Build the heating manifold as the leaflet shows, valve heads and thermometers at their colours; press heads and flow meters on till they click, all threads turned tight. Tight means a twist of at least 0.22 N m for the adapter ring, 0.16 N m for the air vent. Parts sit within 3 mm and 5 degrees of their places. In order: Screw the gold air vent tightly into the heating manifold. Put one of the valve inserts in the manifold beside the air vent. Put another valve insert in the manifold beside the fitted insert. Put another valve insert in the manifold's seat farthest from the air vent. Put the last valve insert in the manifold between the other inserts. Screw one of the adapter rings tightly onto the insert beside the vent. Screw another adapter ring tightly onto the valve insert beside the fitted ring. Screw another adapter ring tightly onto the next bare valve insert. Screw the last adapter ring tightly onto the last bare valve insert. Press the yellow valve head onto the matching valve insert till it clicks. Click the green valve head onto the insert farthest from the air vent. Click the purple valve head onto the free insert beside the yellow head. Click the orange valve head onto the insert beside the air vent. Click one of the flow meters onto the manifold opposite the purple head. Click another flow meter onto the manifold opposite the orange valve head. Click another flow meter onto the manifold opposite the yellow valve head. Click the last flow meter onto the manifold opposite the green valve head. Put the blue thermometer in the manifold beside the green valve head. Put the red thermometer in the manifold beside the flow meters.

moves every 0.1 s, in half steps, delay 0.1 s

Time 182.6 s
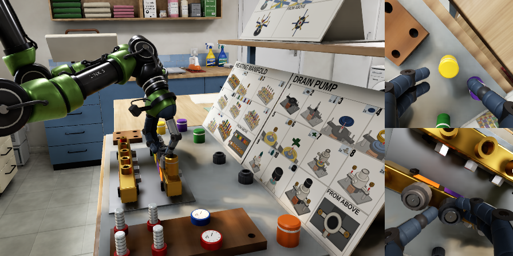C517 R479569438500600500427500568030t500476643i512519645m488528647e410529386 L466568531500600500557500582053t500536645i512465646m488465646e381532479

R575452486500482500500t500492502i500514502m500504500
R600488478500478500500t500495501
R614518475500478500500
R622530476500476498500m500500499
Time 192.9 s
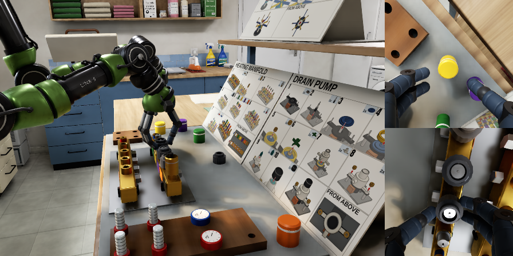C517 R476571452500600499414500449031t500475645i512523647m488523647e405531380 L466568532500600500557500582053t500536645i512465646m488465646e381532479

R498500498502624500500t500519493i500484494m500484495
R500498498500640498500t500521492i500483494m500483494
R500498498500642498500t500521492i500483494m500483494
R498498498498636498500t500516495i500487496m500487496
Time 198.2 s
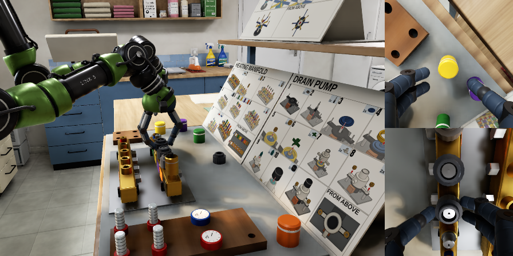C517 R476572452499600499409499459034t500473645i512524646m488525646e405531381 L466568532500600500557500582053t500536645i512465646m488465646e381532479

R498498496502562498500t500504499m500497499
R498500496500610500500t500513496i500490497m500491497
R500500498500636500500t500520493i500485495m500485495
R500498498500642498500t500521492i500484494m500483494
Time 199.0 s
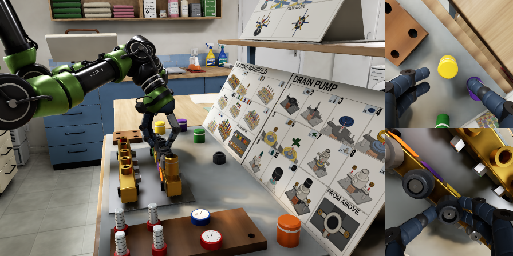C517 R476572452500600501414499551028t500476644i512521646m488522646e410527391 L466568532500600500557500582053t500536645i512465646m488465646e381532479

R500498498498440500500t500497500i500502500m500502500
R500500498500392500500t500497500i500502499m500502499
R498500498500368500500
R498498498500360498500m500501500
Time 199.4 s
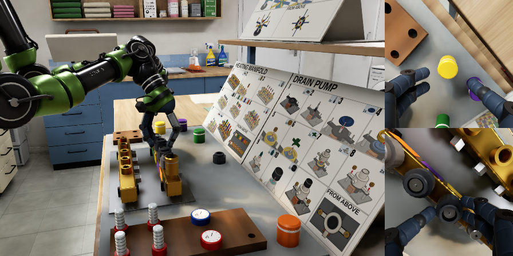C517 R476572452499600500407499536035t500473644i512524647m488525646e409528389 L466568532500600500557500582053t500536645i512465646m488465646e381532479

R498498500502358498500t500501500i500503500m500502500
R500498500502384498500t500503501i500496500m500496500
R502498500502430498500
R500498498502494498500t500503501
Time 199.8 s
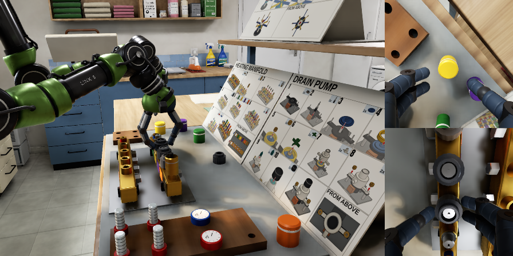C517 R476572452499600499409499459036t500473645i512525646m488525646e405531381 L466568532500600500557500582053t500536645i512465646m488465646e381532479

R498498496502560500500t500504500i500501500m500501500
R498500496502608500500t500501500i500499500m500499500
R500500496500634500500t500509497i500493498m500493498
R500498496500642498500t500517494i500486496m500487496
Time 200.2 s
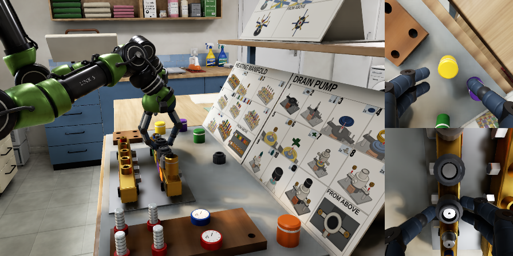C517 R476572452499600500401499485032t500474646i512524647m488524646e406530384 L466568532500600500557500582053t500536645i512465646m488465646e381532479

R498498496498644498500t500523491i500483494m500483494
R498496496498618498500t500511497i500492498m500492498
R498496496498572498500t500499500i500501500m500501500
R498496496500506500500t500497500i500502500m500503500
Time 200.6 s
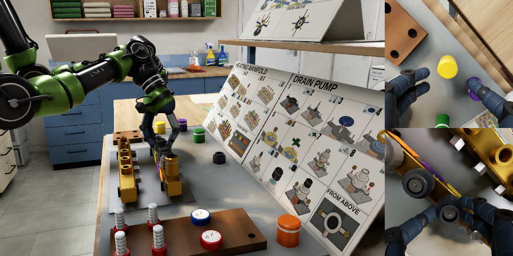C517 R476572452500600500418500557029t500476645i512522646m488522646e411526393 L467568532500600500557500582053t500536645i512465646m488465646e381532479

R498498498500438500500t500496500i500503500m500503500
R498498498500390500500m500502500
R498500500500366500500
R500498500500360498500i500502500m500501500
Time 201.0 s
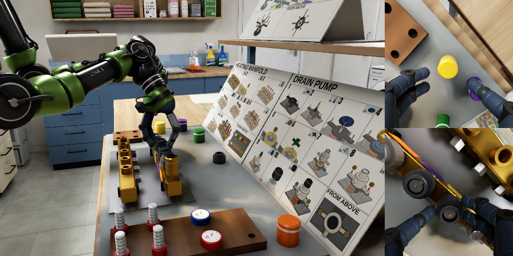C517 R476572452499600500404499527036t500472645i512526646m488525646e407529387 L466568532500600500557500582053t500536645i512465646m488465646e381532479

R500498500502358498500m500502500
R502498500502382496500t500504500i500495500m500496500
R502496500504428496500i500495500
R500496500502494498500i500495500
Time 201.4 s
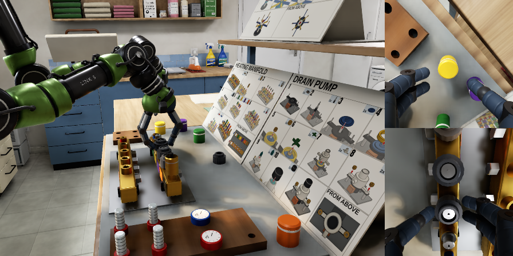C517 R476572452500600499412499453034t500473645i512525647m488525646e404531380 L466568532500600500557500582053t500536645i512465646m488465646e381532479

R498498498502562500500t500499500i500499500m500500501
R498498498502608500500t500508498i500493498m500494498
R500498498502634500500t500516495i500488496m500488496
R500498498500642498500t500522491i500484494m500484494
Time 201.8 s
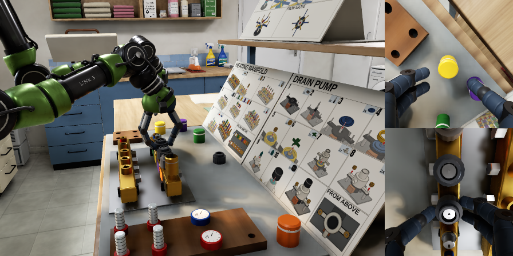C517 R476572452499600500403499475032t500474645i512523647m488523647e405531382 L466568532500600500557500582053t500536645i512465646m488465646e381532479

R498498496498644498500t500521492
R498498496498618498500t500510497i500492498m500493498
R498496496498572500500t500499501i500500501m500500501
R498496498498506500500t500497501i500501500m500502500
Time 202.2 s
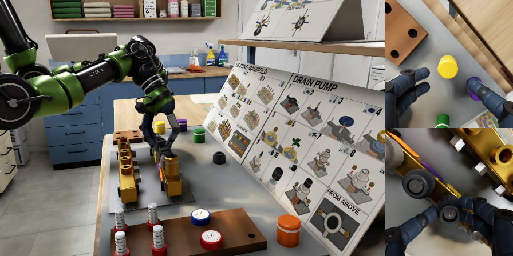C517 R476572452500600501415500552028t500477644i512522646m488522646e410527391 L467568532500600500557500582053t500536645i512465646m488465646e381532479

R498498498500438500500t500496500i500502500m500502500
R500500500500390500500
R500500498500366500500
R500498498500360498500m500501500
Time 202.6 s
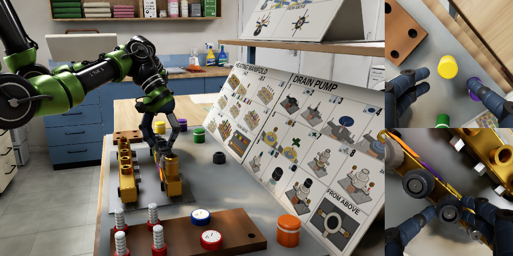C517 R476572452499600500407499537035t500473645i512525647m488525646e409528389 L466568532500600500557500582053t500536645i512465646m488465646e381532479

R500498498502358498500i500502500m500502500
R500498500502382498500t500503501i500495500m500496501
R500496500502428498500
R500496500502494498500t500503501
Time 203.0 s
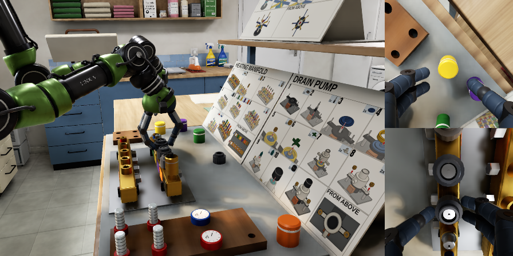C517 R476572452499600499411499454033t500473645i512523647m488524647e405531380 L466568532500600500557500582053t500536645i512465646m488465646e381532479

R498498498502560498500i500500499m500500499
R498500498502608500500t500508498i500493498m500493498
R500498498502634500500t500516494i500487496m500486495
R500498498500642498500t500523490i500482494m500481493
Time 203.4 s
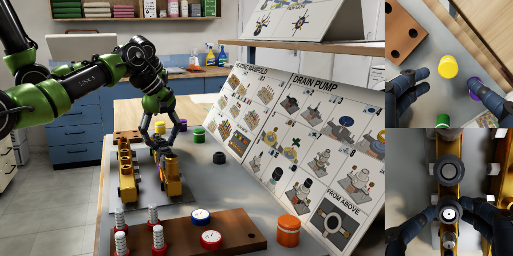C517 R476572452499600500403499475031t500474646i512522646m488523647e405531382 L466568532500600500557500582053t500536645i512465646m488465646e381532479

R500498496498644498500t500522491m500482494
R498496496498618498500t500510497i500491498m500491498
R498496496498572500500t500499501i500500501m500500501
R500498498498506500500t500497501i500501500m500501500
